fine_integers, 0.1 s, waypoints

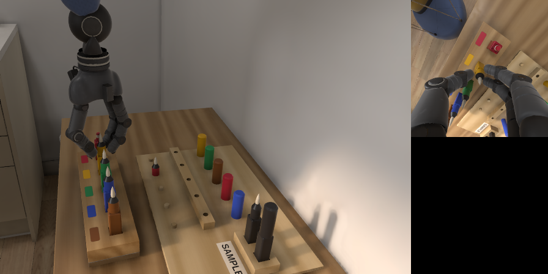R 577 47 113, 0 0 -100, 73 68 0, 20, tips 0 -24 177, 15 18 177, -15 18 176. Camera 718 -651 517, 11 87 -47, 99 -9 6
57661,4716,11342,-12520,-28767,-45,1952,0,-2377,17724,1517,1831,17674,-1517,1819,17645

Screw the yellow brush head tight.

57669,4613,11326,-7463,-30454,-46,2381,0,-2418,17713,1517,2294,17769,-1517,2313,17742
